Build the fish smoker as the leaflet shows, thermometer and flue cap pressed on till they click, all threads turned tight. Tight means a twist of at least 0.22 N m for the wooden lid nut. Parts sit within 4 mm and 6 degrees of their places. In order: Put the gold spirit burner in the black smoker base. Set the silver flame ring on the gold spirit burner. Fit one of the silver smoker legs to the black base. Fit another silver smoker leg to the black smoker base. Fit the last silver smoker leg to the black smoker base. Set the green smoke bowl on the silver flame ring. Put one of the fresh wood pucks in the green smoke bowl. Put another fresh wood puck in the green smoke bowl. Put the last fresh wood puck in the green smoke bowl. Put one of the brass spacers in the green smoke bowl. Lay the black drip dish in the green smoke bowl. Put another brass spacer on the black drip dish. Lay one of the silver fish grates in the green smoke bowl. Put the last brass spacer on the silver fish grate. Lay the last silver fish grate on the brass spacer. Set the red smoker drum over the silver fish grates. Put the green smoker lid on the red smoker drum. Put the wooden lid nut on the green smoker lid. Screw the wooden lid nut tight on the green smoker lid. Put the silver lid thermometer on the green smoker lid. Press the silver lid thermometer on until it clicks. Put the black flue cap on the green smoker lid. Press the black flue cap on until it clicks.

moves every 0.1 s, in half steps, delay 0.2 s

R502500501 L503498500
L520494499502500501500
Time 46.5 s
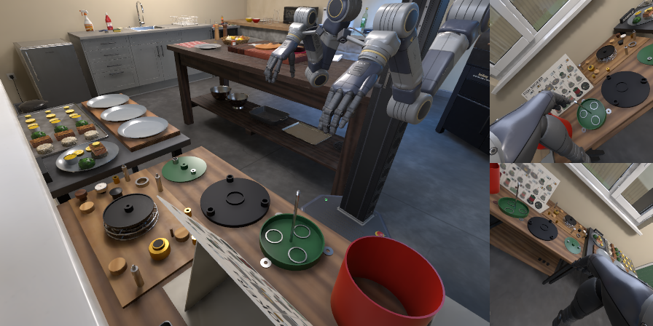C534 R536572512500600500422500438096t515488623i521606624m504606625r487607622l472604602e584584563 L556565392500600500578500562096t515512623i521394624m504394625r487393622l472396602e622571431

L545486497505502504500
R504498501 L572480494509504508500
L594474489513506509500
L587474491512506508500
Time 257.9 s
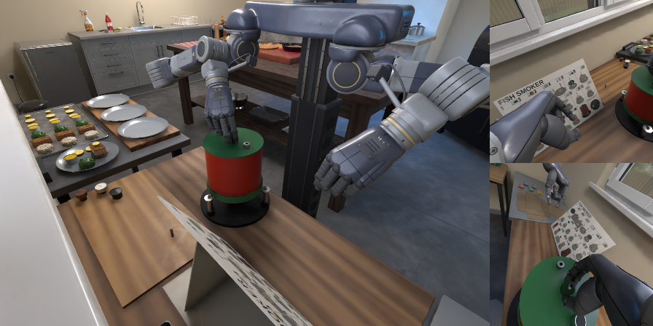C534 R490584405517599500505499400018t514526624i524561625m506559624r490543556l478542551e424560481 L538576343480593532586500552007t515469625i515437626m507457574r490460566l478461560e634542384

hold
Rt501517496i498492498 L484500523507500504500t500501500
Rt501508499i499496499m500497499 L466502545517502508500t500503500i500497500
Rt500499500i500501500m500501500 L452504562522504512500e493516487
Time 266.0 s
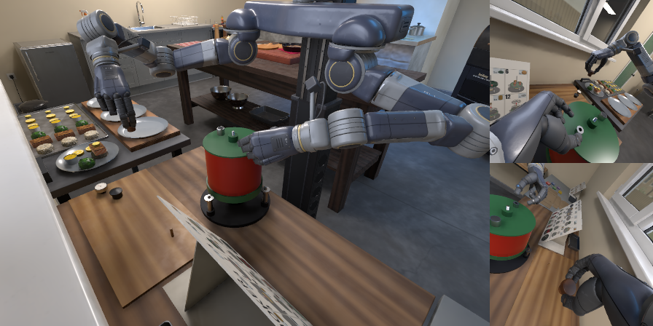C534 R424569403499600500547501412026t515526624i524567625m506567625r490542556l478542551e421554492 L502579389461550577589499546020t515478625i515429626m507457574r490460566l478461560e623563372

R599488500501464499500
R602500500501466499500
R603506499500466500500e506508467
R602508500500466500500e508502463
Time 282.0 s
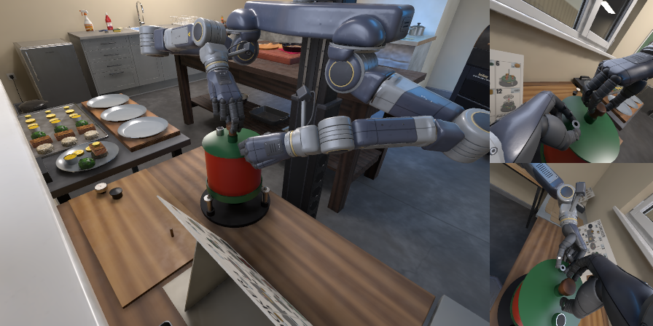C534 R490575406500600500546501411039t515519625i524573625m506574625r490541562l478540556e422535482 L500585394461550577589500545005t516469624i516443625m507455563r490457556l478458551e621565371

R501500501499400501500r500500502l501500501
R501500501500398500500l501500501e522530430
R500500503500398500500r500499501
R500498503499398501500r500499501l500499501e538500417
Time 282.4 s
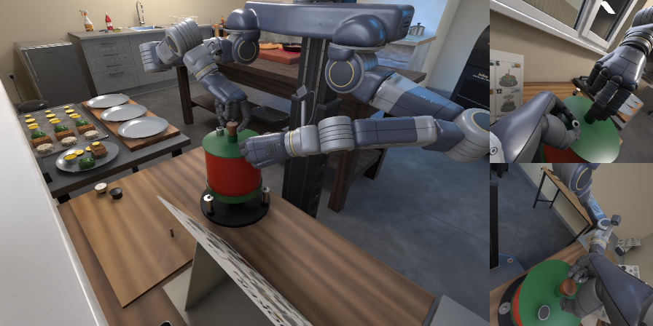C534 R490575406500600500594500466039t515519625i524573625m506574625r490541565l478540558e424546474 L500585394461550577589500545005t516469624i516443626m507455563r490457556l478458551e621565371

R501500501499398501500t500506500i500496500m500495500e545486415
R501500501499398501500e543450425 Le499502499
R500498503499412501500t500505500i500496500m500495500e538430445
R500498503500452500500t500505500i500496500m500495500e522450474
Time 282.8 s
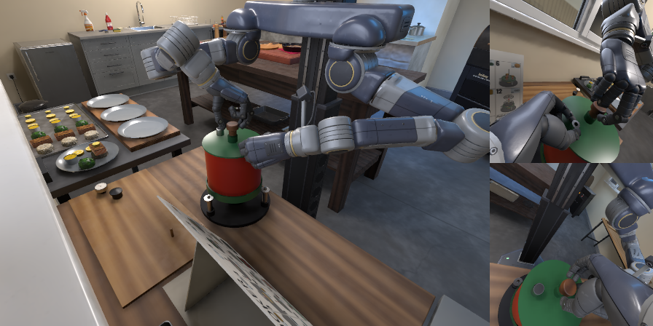C534 R490575405500600500591500542033t515522625i524571625m506571625r490540566l478539559e431546456 L500585394461550577589500545005t516469624i516443626m507455563r490457556l478458551e621565371

R500500503500486500500t499500500i500496500
Rt500502499i500501500m500499499
Rt500508498i499499500m500498499r500500499l501500499
Rt501514497i499496499m500495498r500500497l501500497
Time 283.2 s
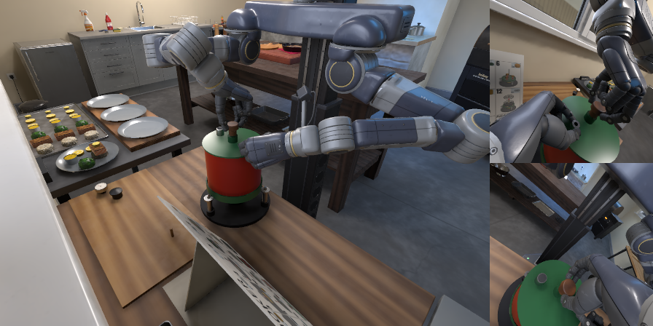C534 R490574405500600500573500568028t515524625i524568625m506567626r490540566l478539559e437536449 L500585394461550577589500545005t516469624i516443626m507455563r490457556l478458551e621565371

Rt501515496i499494498m500493497
Rr500500497l501500497e501516496
Ri499494499m500492498r500500497e503528494
Rr500500497l501501498e504532493 Lt500486496i502513495
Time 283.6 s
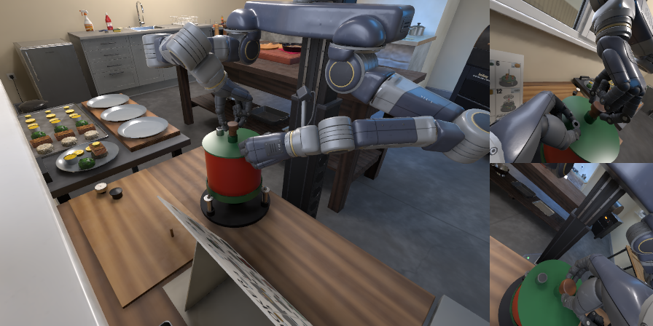C534 R490575405500600500573500568026t515527624i523568625m506568625r490540563l479539557e437536449 L500585394461550577589500545005t516469624i516443626m507455563r490457556l478458551e621565371

R500498503500508500500r500500497l500500498 Lt500489497i502511497
R499500501500522500500 Lt500487496i502512496
R497500503499544501500r500501497l500500498 L499502501t500486496i502514495
R497500503499574501500 Lt500485495i502515494
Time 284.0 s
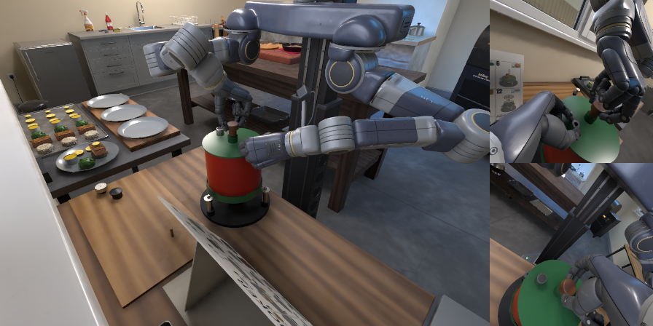C534 R490575405500600500576500565026t515526624i523568625m506567625r490540560l479539554e437542448 L500585394461550577589500545005t516469624i516442626m507455563r490457556l478458551e621565371

R497500503500592500500
R497500503500598500500r499501499l500501499e457504580
R499500501500600500500 Li502514495e498494496
R499500501499600499500 L500500503
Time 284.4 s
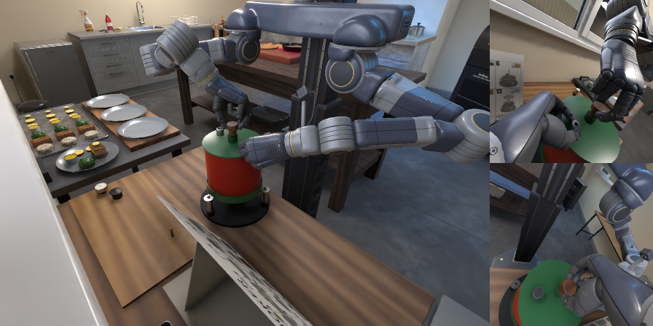C534 R490575405499600500599501513026t515527624i523568625m506567626r490541557l479539552e430545459 L500585394461550577589500545005t516469624i516443626m507455563r490457556l478458551e621565371

R499500501499598499500i500494498r500501499l500501499e476468577
R499500501500596500500
R499500501499592501500e496430548
R499500501499586501500
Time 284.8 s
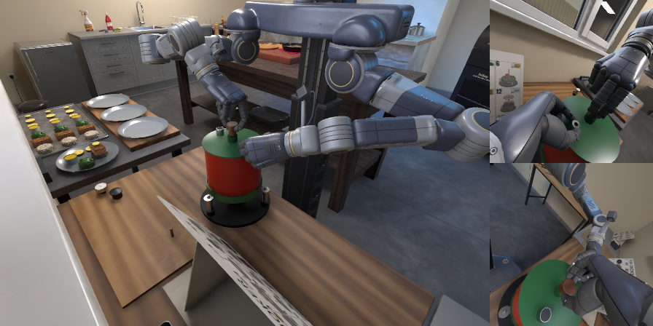C534 R490575405500600500581500441026t515527624i524568625m507567625r490542556l478541551e423540477 L500585394461550577589500545005t516469624i516443626m507455563r490457556l478458551e621565371

R499500501499582499500
R499500501500582497500e515456481
R499500501501582499500e513502446
R500500500500588500500e521502420
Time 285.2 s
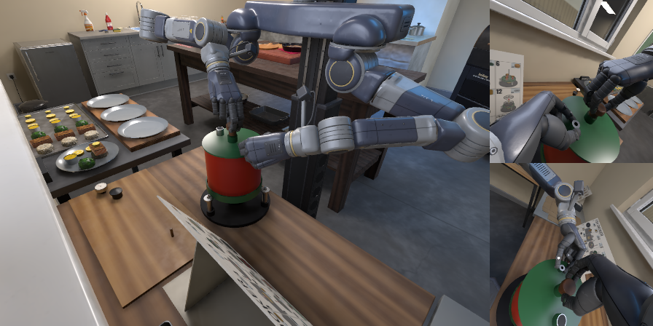C534 R490575406499600500529500404026t516527624i524568625m507567625r490542556l478541551e423524484 L500585394461550577589500545005t516469624i516443626m507455563r490457556l478458551e621564371

R500500500500596500500
R500500500500598500500e554460400
R500500500500598500500t501514497i499495499r500501499
R499498501500572500500t500507499i499498500m500497499
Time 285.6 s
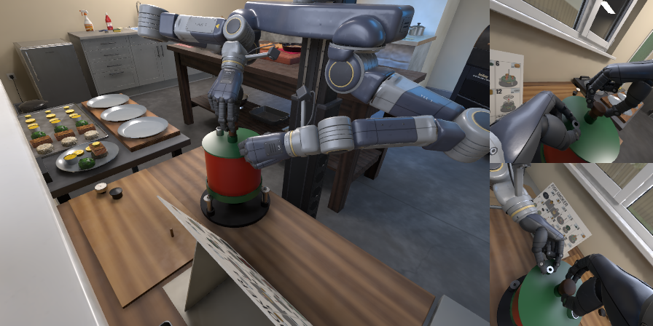C534 R490575406500600500461500408026t516526624i524567625m507567625r490542556l478541551e429521469 L500585394461550577589500545005t516469624i516443626m507455563r490457556l478458551e621565371

Rt501500500i500501500m500501500r500499500
R497500503501476501500t501499500i500502500m500502500r500499501
R497500503501430501500t501498500i501504500m500503500e452522565
R499502504501406499500t500498499i500505500m500504500
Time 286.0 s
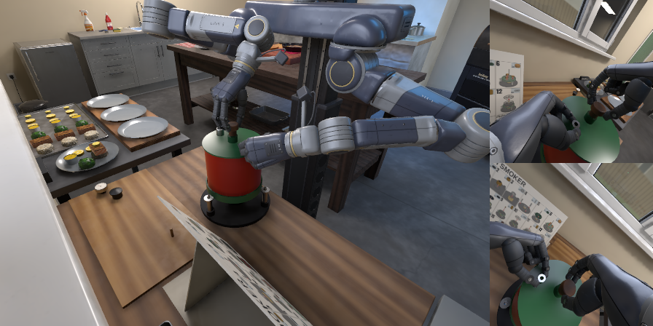C534 R490574405500600500430500429028t515524625i524567625m507567625r490542556l478541551e437517455 L500585394461550577589500545005t516469624i516443626m507455563r490457556l478458551e621564371

R500500503501402499500t500498499i500503500m500504500e441560593
R500498503499404499500t500498500m500504500r500500502l500499501e457554589
R501498501499406499500i500501500l500498505e469550573
R501498501499410499500r500499506
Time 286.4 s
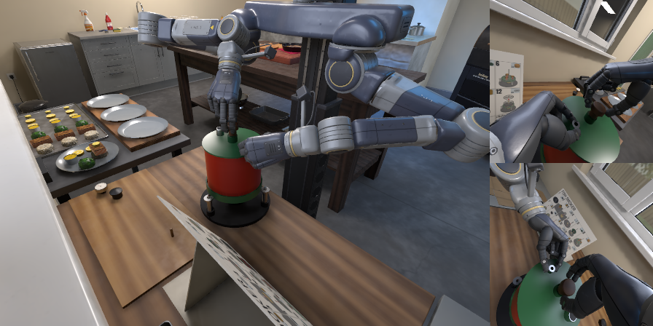C534 R490575405499600501491501400035t516521624i524572625m507572625r490542557l478541551e426525471 L499585394461550577589500545005t516469624i516443626m507455563r490457556l478458551e621564371

R501498501499412499500t499500500i500501500r500499504
R499500501499412499500l501500502
R499500501500406500500r500500502l501500502
R501500501500400500500i499501501e516544446
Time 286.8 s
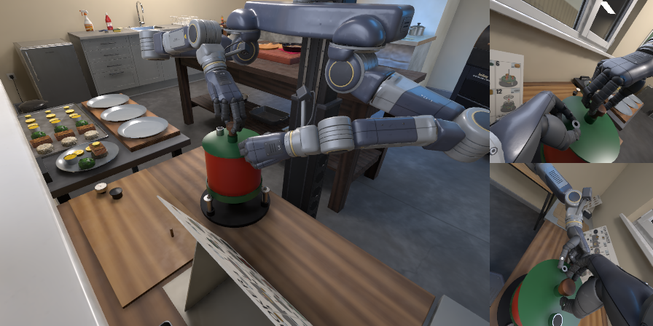C534 R490575405499600500556500417038t515520624i524573625m507574626r490541562l478539556e422538481 L499585394461550577589500545005t516469624i516443626m507455563r490457556l478458551e621564371

R501500501500398500500r500500502l500500502
R501500501499398501500t500499500r500500502l500500502e529508423
R501500501499398501500e533486421
R500500503500400500500t500503500i500495500m500496500r500499502
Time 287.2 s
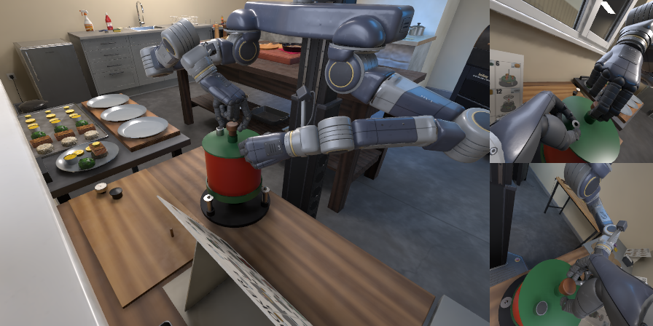C534 R490575405500600500598500479038t515520624i523574626m507574626r490541564l479539558e425549471 L499585394461550577589500545005t516469624i516443626m507455563r490457556l478458551e621565371

R500500503500400500500t500505501i500494500m500495500e543460423
R500500503500404500500t500504501i500493500m500495500e541424440
R500498503499438501500t500505500i500495500m500494500e529438464
R499498501499478501500t500502499i500497499m500499499
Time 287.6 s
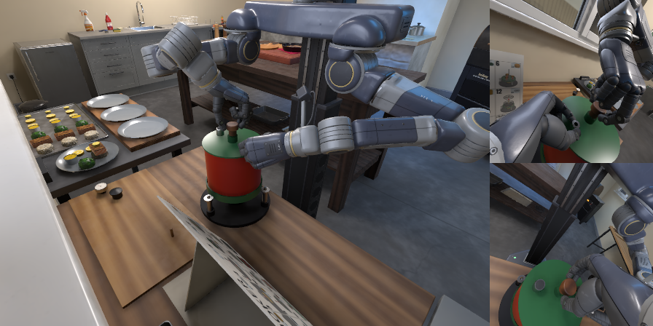C534 R490575405500600500585500553031t515523625i523569626m507570626r490540566l479539559e433544454 L499585394461550577589500545005t516469624i516443626m507455563r490457556l478458551e621565371

Rt500507498i500496498m500497498r500501499
R497500503t501512497i499493498m499495498r500500497l501500497
Rt501514497i499491498m499493498
Rr500500497e501518496
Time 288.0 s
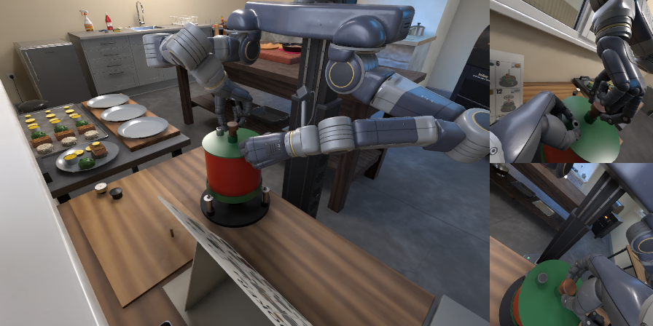C534 R490575405500600500573500568027t515526624i524568625m507569625r490540566l479539559e437536449 L500585394461550577589500545005t516469624i516443626m507455563r490457556l478458551e621565371

Rm500493498r500500497l501500498e503528494
Rr500500497l500500498e504532493
R500498503500508500500r500500497l500500498
R499500501499524499500r500500497l500500498
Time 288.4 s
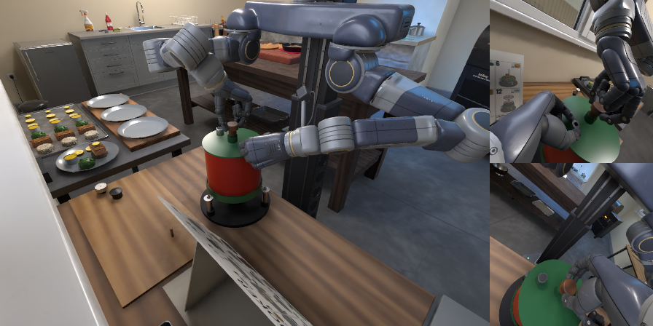C534 R490575405500600500574500568026t515527624i524567626m506568625r490540562l479539555e437539448 L500585394461550577589500545005t516469624i516443626m507455563r490457556l478458551e621564371

R497500503499550499500
R497500503500578500500t502513497r500501498l500501498
R499500501500594500500e452506579
R499500501500600500500
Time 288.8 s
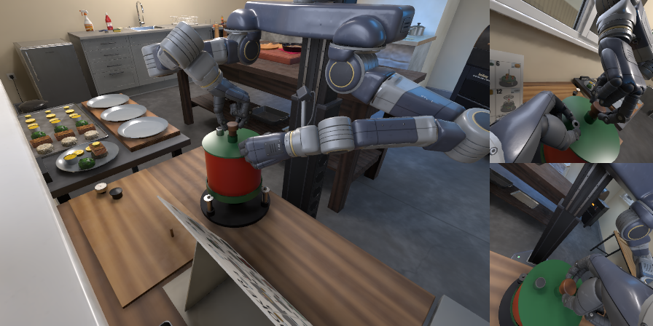C534 R490575405500600500590500545025t514527624i524567626m506568625r491540559l479539553e434543452 L500585394461550577589500545005t516469624i516443626m507455563r490457556l478458551e621565371

R499500501500600500500t503512497r499501499l500501499e462494586
R499500501499600499500
R499500501499598499500e476460580
R499500501499596499500i498491498r500501499l500501499
